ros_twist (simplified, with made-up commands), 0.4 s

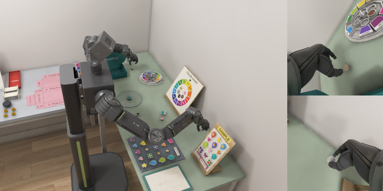R 669 -245 65, -1 0 -100, 100 0 -1, 9, tips 13 23 104, 13 52 105, 5 38 53, -8 36 47, -19 35 43. L 423 611 68, -6 27 -96, -98 -18 1, 23, tips 13 -15 104, 13 -64 105, 6 -37 62, -9 -34 55, -18 -33 50. Base. Camera -49 -1219 1265, 24 74 -64, 96 -27 5

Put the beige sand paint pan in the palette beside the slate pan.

right_twist: {linear: {x: 0.000, y: 0.000, z: 0.000}, angular: {x: 0.00, y: 0.00, z: 0.00}}
right_gripper: {position: 0.000}
right_thumb: {thumb_x: 0.000, thumb_y: 0.000, thumb_z: 0.000}
right_index: {index_x: 0.000, index_y: 0.000, index_z: 0.000}
right_middle: {middle_x: 0.000, middle_y: 0.000, middle_z: 0.000}
right_ring: {ring_x: 0.000, ring_y: 0.000, ring_z: 0.000}
right_little: {little_x: 0.000, little_y: 0.000, little_z: 0.000}
left_twist: {linear: {x: -0.006, y: 0.007, z: -0.044}, angular: {x: 0.03, y: 0.01, z: 0.04}}
left_gripper: {position: 0.023}
left_thumb: {thumb_x: 0.000, thumb_y: 0.000, thumb_z: 0.000}
left_index: {index_x: 0.000, index_y: 0.000, index_z: 0.000}
left_middle: {middle_x: 0.000, middle_y: 0.000, middle_z: 0.000}
left_ring: {ring_x: 0.000, ring_y: 0.000, ring_z: 0.000}
left_little: {little_x: 0.000, little_y: 0.000, little_z: 0.000}
cmd_vel: {linear: {x: 0.000, y: 0.000}, angular: {z: 0.000}}
